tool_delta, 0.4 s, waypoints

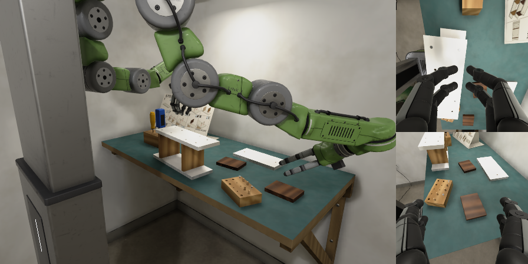R 345 334 782, -41 60 68, 85 0 52, 126, tips 18 -79 144, 18 79 144, -18 79 144, -18 -79 144. L -78 255 1235, 0 100 -1, 73 0 68, 15, tips 19 15 147, 18 -16 147, -18 -16 146, -18 16 147. Base. Camera 503, 0 28 96, 100 0 0

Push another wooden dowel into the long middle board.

R500500500500500500500t500500500i500500500m500499501r500500500 L363481518501500551501t500500500i500499500m500500500r500501500 B500500500
